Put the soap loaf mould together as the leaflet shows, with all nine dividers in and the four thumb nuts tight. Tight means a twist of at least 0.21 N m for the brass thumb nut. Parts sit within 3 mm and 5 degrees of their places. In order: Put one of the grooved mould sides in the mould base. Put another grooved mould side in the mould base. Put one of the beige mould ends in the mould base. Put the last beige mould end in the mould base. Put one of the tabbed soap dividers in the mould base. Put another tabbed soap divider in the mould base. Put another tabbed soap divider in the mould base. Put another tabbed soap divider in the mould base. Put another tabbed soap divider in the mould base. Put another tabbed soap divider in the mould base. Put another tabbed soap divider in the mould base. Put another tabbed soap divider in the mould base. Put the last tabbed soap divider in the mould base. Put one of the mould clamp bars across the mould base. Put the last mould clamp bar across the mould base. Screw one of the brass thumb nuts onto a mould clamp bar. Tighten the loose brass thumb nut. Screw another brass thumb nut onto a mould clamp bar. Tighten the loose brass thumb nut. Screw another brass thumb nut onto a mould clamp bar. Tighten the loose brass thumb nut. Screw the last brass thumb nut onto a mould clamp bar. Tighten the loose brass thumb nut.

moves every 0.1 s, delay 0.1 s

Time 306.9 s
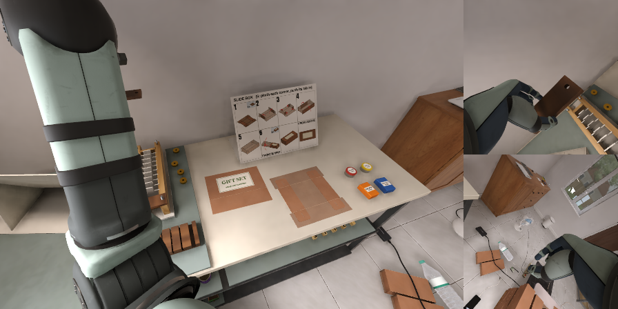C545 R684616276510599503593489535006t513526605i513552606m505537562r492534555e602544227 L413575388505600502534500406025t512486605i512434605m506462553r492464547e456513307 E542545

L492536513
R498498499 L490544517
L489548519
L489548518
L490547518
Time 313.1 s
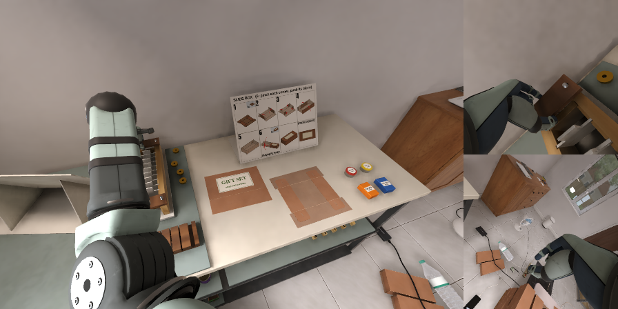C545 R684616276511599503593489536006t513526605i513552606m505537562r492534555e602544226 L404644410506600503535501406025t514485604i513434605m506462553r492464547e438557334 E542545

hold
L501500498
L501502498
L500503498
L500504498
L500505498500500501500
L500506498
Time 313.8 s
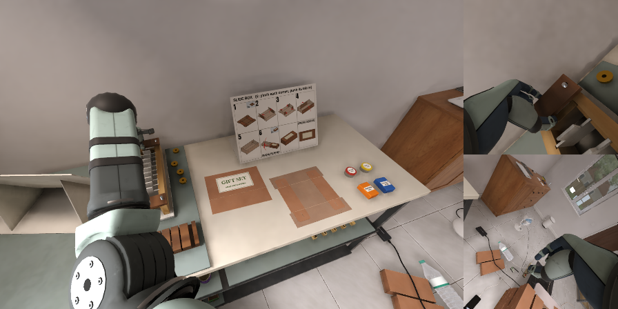C545 R684616276510599504593489535006t513526605i513552606m505537562r492534555e602544227 L404644410505600504535502406024t513485604i513434605m506462553r492464547e438558335 E542545

L500507498500500500500
L499505498i500510499
L500499499t500490499i500508499
hold
Lt500491499
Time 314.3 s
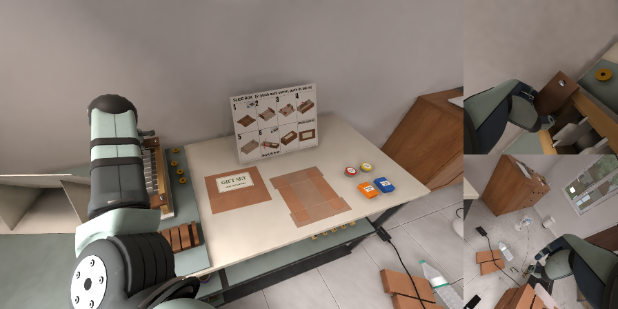C545 R684616276510599503593489536006t513526605i513552606m505537562r492534555e602544226 L404646410505600503535501406020t513483604i513438605m506462553r492464547e438558335 E542545

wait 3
Li501507499
Lt500496500i500503500
Lt500501500i499500500
Li500499500
Lt500501500
Li500499500
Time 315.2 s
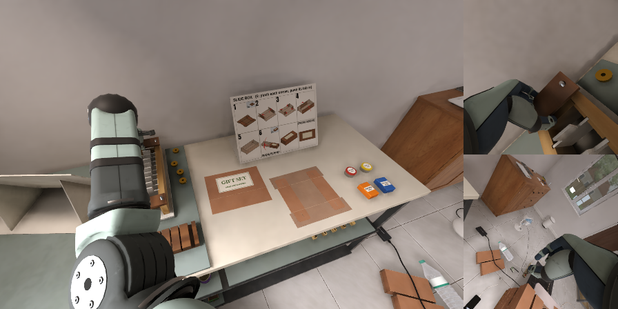C545 R684616276510599503593489536006t513526605i513552606m505537562r492534555e602544226 L404646410505600504535502406023t513485604i513437605m506462553r492464547e438558335 E542545

Lt500502500i500499500
Lt500506500i500495500m500500501r500500501
Lt499510500i500491500m500501504r500501504
Lt499511500i500493500m500500505r500502505
Lt500506500m500500505r500502506
Lt501500500m500500505r500501505
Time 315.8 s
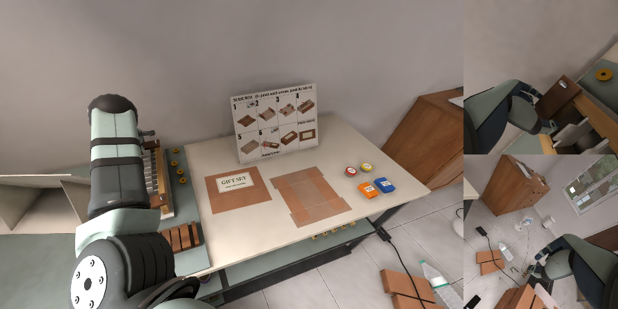C545 R684616276511599503593489536006t513526605i513552606m505537562r492534555e602544226 L404646410505600504535502406037t512495604i512428605m506463558r492466552e438558335 E542545

Lt500498500
Lt500498500m500500503r500500502
hold
hold
L500498498
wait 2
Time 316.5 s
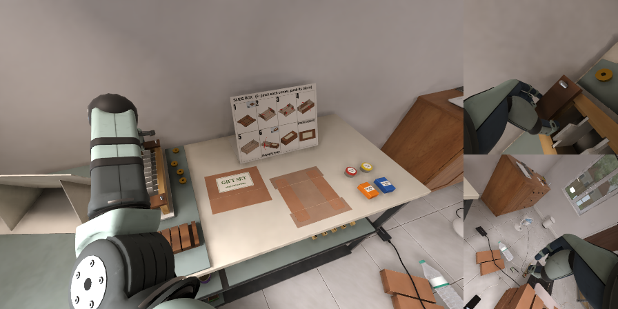C545 R684616276510599503593489536006t513526605i513552606m505537562r492534555e602544226 L404646410505600504535502406035t513493604i512428605m506463562r492466555e438558335 E542545

L500497499
L500495499
L500493499
L500493498
L500495498
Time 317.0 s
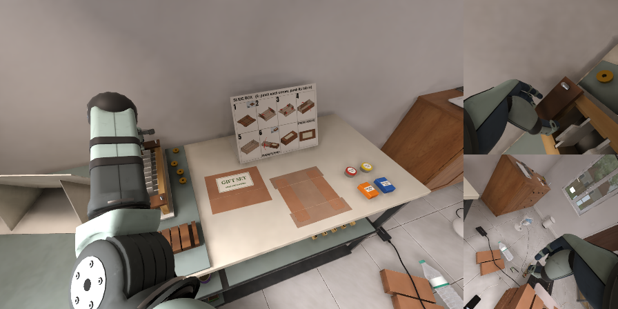C545 R684616276510599503593489536006t513526605i513552606m505537562r492534555e602544226 L404644410505600504535502406035t513493604i512428605m506463562r492466555e438557334 E542545

hold
hold
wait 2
L500489498
L500479498
L501477499
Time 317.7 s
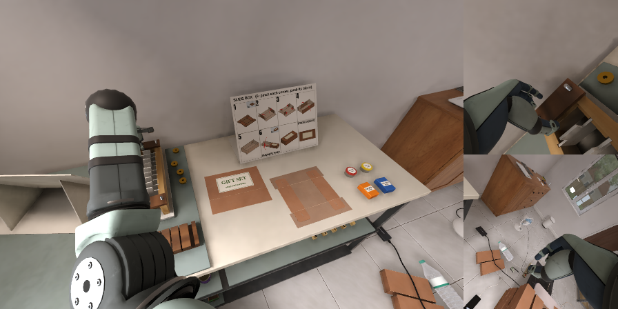C545 R684616276511599503593489536006t513526605i513552606m505537562r492534555e602544226 L404640410505600504535502406035t513493604i512428605m506463562r492466555e439554334 E542545

L500481498
L500488498
hold
hold
hold
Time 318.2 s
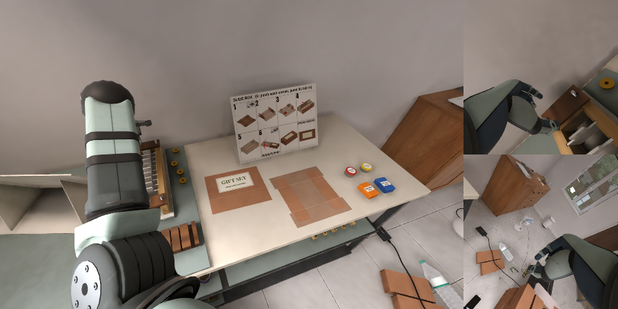C545 R684616276510599503593489536006t513526605i513552606m505537562r492534555e602544226 L404635410505600504535502406035t513493604i512428605m506463562r492466555e440550333 E542545

hold
Lt500502501i501497501m499500504
Lt500507501i503491501m499497519
Lt500513500i505489501m499479536
Lt500514498i505487498m500459536
Lt500510498i505491498m500452523
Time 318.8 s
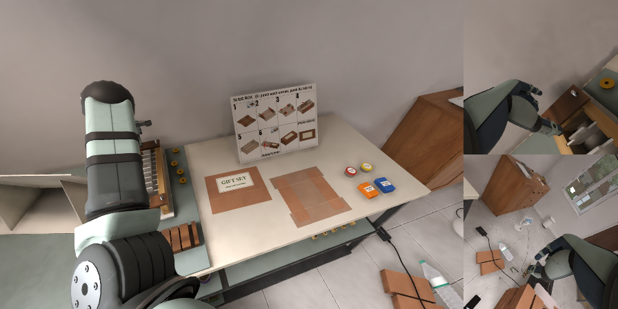C545 R684616276510599503593489536006t513526605i513552606m505537562r492534555e602544226 L404635410505600504535502406061t512505605i517416606m504446598r492466555e440550333 E542545

Lm501469507
Lm501483501
Lm501493500
L501498499t500499500i500505501m501503500
L507492498t500496501i500508501m500509500
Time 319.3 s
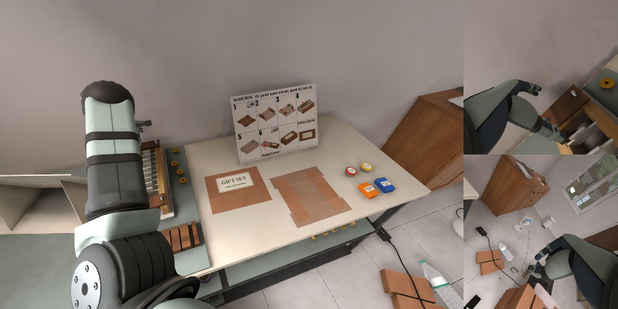C545 R684616276510599503593489536006t513526605i513552606m505537562r492534555e602544226 L404635410505600504535502406080t512510603i520412605m505412605r492466555e440550333 E542545

L515487497t500492501i500511501m500512500
L529493496499502501500t500490501i500510500m500511500
L541505496499503502500t500489500i500510500m500511500
L547515499499503503500t500489500i500511500m500511500
L545521502498502503500t500489500i500505500m500505500
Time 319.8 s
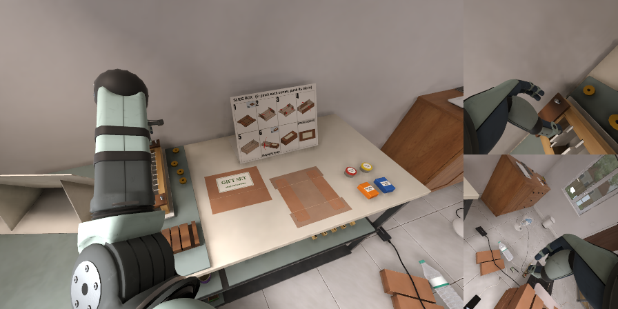C545 R684616276510599503593489535006t513526605i513552606m505537562r492534555e602544226 L422636409502600502531501405051t513495604i520430605m505432605r492466555e451545334 E542545

L537527509498502502500t500495500i500505500m500505500
L527532516t500496500i500504500
L515534522500501501500t500496500m500502500
L506533525500501501500t500498500i500501500m500501500
L500526519t500493499i500503499m500504499r500500499
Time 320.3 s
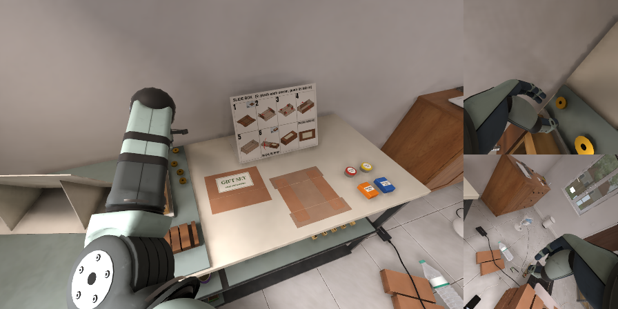C545 R684616276510599503593489536006t513526605i513552606m505537562r492534555e602544226 L432652418500600500529500404041t513488605i520435605m505435605r492466555e457562340 E542545

L499518511500501500500t500498500i500501500m500500499r500500501
L500508504m500499500
Li500499500r500500501
L501498498t500501500
hold
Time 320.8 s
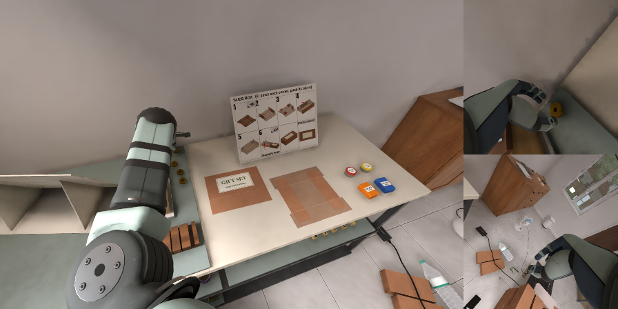C545 R684616276510599503593489536006t513526605i513552606m505537562r492534555e602544226 L432657421500600500528500404038t513486605i520435605m505435605r492466556e455569341 E542545

hold
hold
hold
hold
L502504498501500500500
L504510497
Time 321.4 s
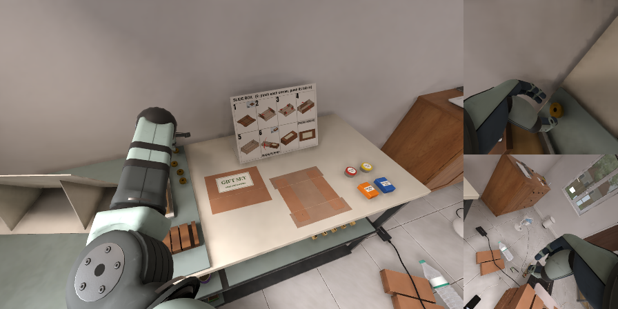C545 R684616276510599503593489536006t513526605i513552606m505537562r492534555e602544226 L433658421500600500528500404039t512487604i520435605m505435605r492466556e456570341 E542545

L503513498
L501512498
L500509498
L500504498
L500501499
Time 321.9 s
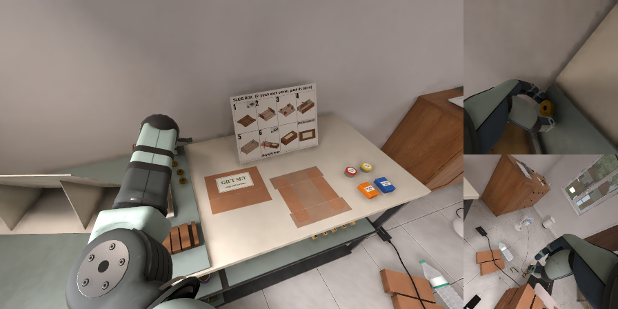C545 R684616276510599503593489536006t513526605i513552606m505537562r492534555e602544226 L433664421500600500528500404039t512487604i520435605m505435605r492466556e456575341 E542545

hold
hold
L500498498
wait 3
Lt500496500i500503500m500503500
Lt500495500i500504500m500505500
Lt500495500
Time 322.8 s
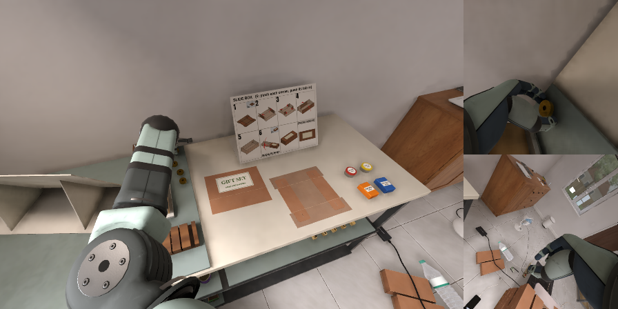C545 R684616276510599503593489536006t513526605i513552606m505537562r492534555e602544226 L433664421500600500528500404034t513484604i520437605m505437605r492466556e456575341 E542545

Lt500496500i500504500m500505500
Lt500496500i500504500m500505500
Lt500496500i500504500m500505500
Lt500501500i500504500m500505500
Lt500501500i500504501m500499500
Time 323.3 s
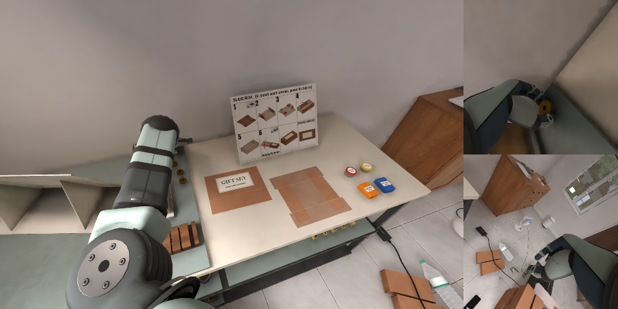C545 R684616276510599503593489536006t513526605i513552606m505537562r492534555e602544226 L433664421500600500528500404025t513481605i520443605m505443606r492466556e456575341 E542545

Lm500499500
L500499498
Lt501494499i500502499m500504499r500500499
Lt501489498i499504498m500507498r500500497
Lt501485497i499506498m500508498
Li499506498
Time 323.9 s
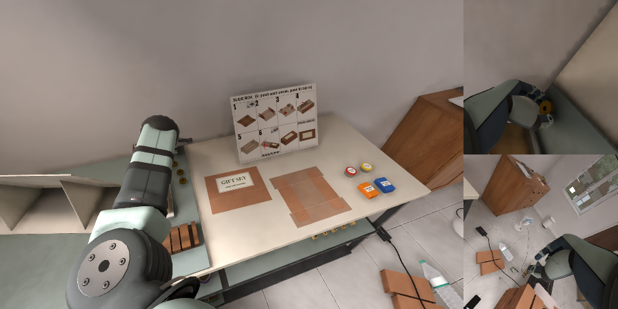C545 R684616276510599503593489536006t513526605i513552606m505537562r492534555e602544226 L433664421500600500528500404023t513480604i520445605m505444605r492466554e456575341 E542545

Li499507498r500500498
Lr500500498
Lr500500498
hold
Lr500500498
L500491498
L500479498
L500466498r500499498
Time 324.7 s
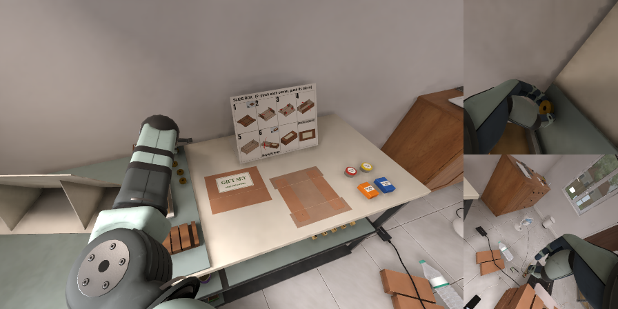C545 R684616276511599503593489536006t513526605i513552606m505537562r492534555e602544226 L433662421500600500528500404022t512480605i520445605m505444606r492466550e456571341 E542545

L498457497
L492454495500498500500
L484455492500496500500
L477461490500492500500r500499499
L472468488500486500500
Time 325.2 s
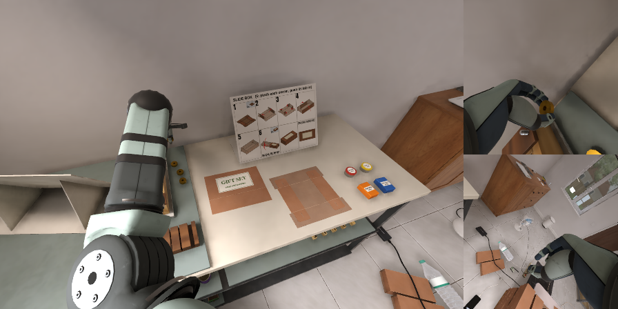C545 R684616276510599503593489536006t513526605i513552606m505537562r492534555e602544226 L428641419500600501532501405022t512480605i520445605m505444606r492465548e454553337 E542545

L468476487500482500500
L465480486500481500500
L463483484500481500500
L463484484500481500500
L463489485500482501500
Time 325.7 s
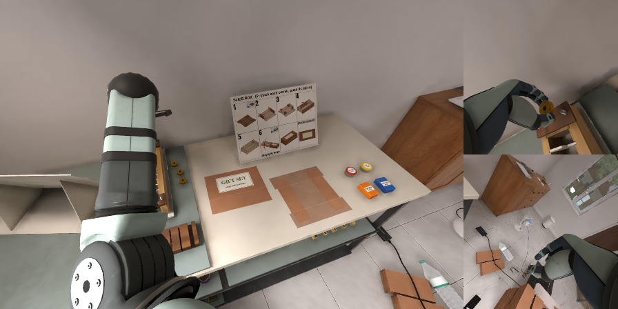C545 R684616276510599503593489536006t513526605i513552606m505537562r492534555e602544226 L411630413500600501561501421022t512480605i520445605m505444606r492464547e450546334 E542545

L466497486501484501500
L473506488501489500500
L484515492500495500500
L492517496
L498514498
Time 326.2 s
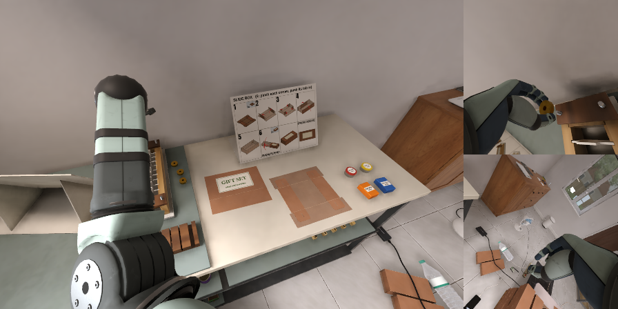C545 R684616276511599503593489536006t513526605i513552606m505537562r492534555e602544226 L397632408500600501576501434022t512480605i520445605m505444606r492464547e446551335 E542545

L500508498
L500503498
hold
hold
hold
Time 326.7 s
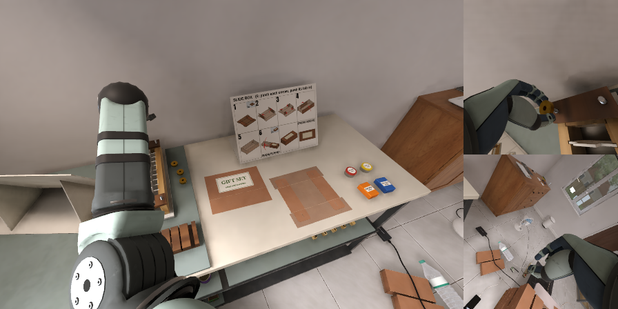C545 R684616276510599503593489535006t513526605i513552606m505537562r492534555e602544226 L396636408499600501575501434022t512480605i520445605m505444606r492464547e445552335 E542545

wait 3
L500500499
L499502499500500499500
L499503499
L500502499
hold
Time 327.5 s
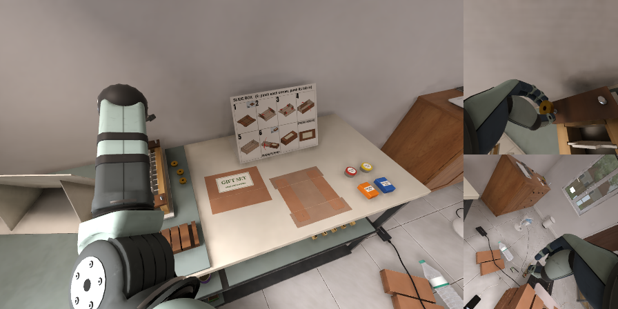C545 R684616276511599503593489536006t513526605i513552606m505537562r492534555e602544226 L396637408500600501575500434022t512480605i520445605m505444606r492464547e445554336 E542545

L500499498
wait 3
L500499498
L499500498
L499501497
L500502498
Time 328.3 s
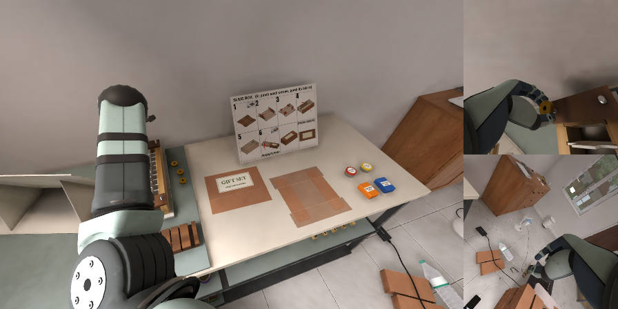C545 R684616276510599503593489536006t513526605i513552606m505537562r492534555e602544226 L396638408500600501575500434022t512480605i520445605m505444606r492464547e444554336 E542545

L500502498
L500502498
L500502498
L500503498
L500503499
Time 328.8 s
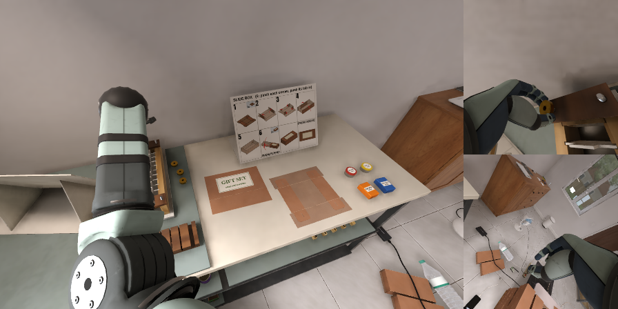C545 R684616276510599503593489536006t513526605i513552606m505537562r492534555e602544226 L396640408500600501575500434022t513480605i520445605m505444606r492464547e444555336 E542545

L500503499
L500502498
L500501498
L500501498
hold
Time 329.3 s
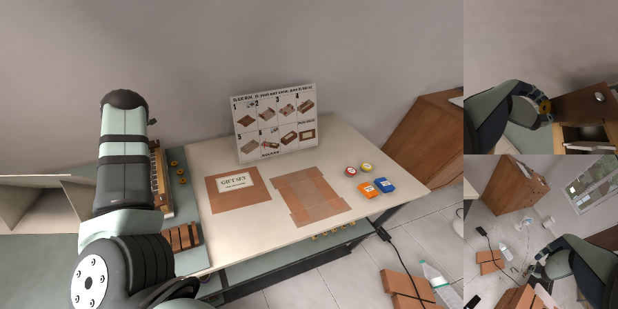C545 R684616276510599503593489536006t513526605i513552606m505537562r492534555e602544226 L396641408500600501575500434022t513480605i520445605m505445605r492464547e444556336 E542545

hold
hold
L500499499
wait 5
Lt501488497i499506499r500499500
Lt500495499i500503499m500503499
Lt500501500i500499500m500499500r500501500
Lr500501500
Li500499500m500499500
Lt500501500i500499500m500499500
Lt500502500i500498500m500498500
Lt500505500i500494500m500493500r500500501
Lt500504500r500501504
Lt500501500m500496500
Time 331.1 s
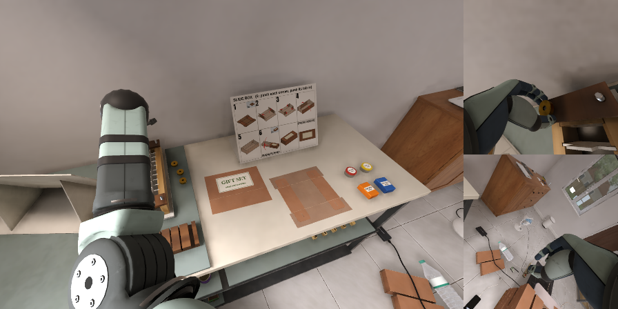C545 R684616276510599503593489536006t513526605i513552606m505537562r492534555e602544226 L396642408500600501575500434032t512485605i520440605m506439606r492465548e444557336 E542545

Lr500501505
Lr500501505
hold
hold
L500498498
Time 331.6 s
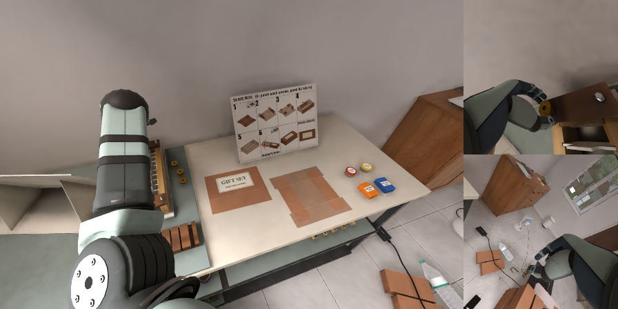C545 R684616276510599503593489536006t513526605i513552606m505537562r492534555e602544226 L396642408500600501575500434035t512485605i520437605m506437606r492467555e444556336 E542545

L499498488
L499498474
L502497480499500500500
L506498497
L511499512i499505500
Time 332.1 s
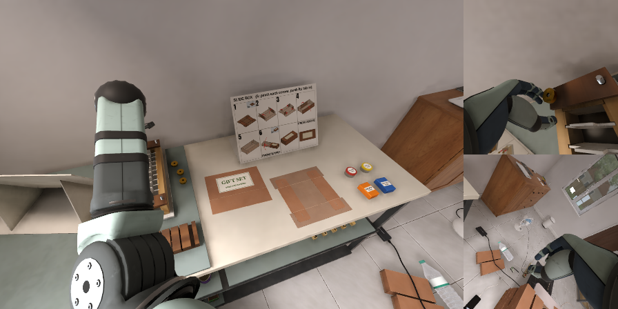C545 R684616276511599503593489536006t513526605i513552606m505537562r492534555e602544226 L396641402500600500576500435037t512485605i520432606m506437606r492467555e445552335 E542545

L514499516i500507500
L518499515501501500500i501508499
L519499513i500508499
L505499515i500505499m500505499
L483499517i500499500m500508498
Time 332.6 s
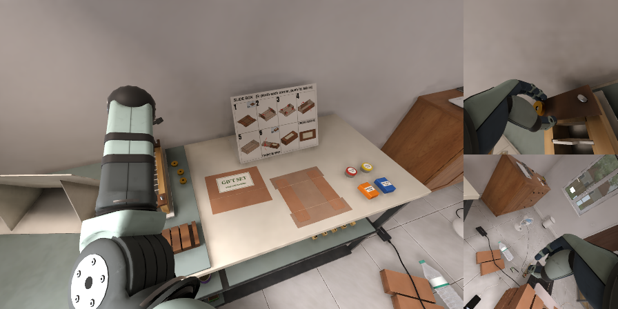C545 R684616276510599503593489536006t513526605i513552606m505537562r492534555e602544226 L402641410500600501575501434034t512485605i520440605m505435606r492467555e447557337 E542545

L474499508i500497500m500503499
L482499495m500501500
L491498488m500499500
L491498485
L488499486t494497499m500499500
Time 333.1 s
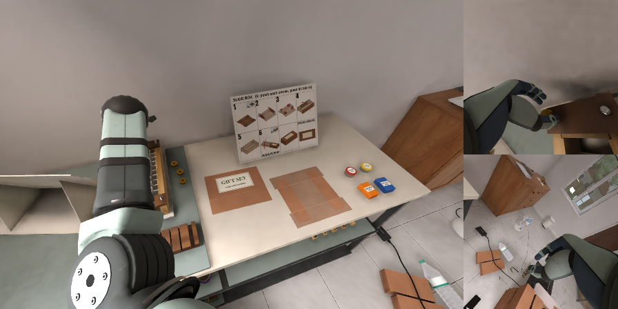C545 R684616276510599503593489536006t513526605i513552606m505537562r492534555e601544226 L394641410500600501575500434038t518488605i520437605m505437605r492467555e442559336 E542545

L484500487t492495499
L494500481t492491498
L511500473t493489498
L520498482t499496499
L517497500t502501501
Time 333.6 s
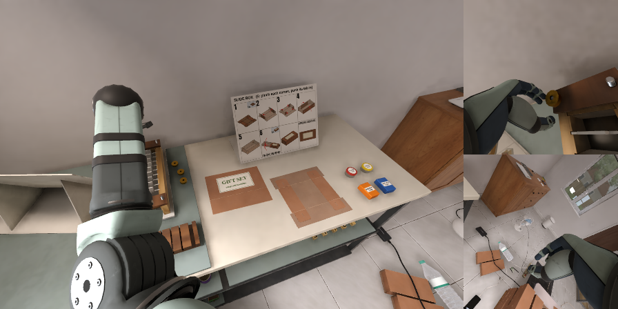C545 R684615276511599503593489535006t513526605i513552606m505537562r492534555e602544226 L396641402500600501575501434032t509482603i520437605m505437605r492467555e445551335 E542545

L513498512t503502501
L515499517i501503500
L517499516i501506500
L519498513i501507500
L505498514m501505500
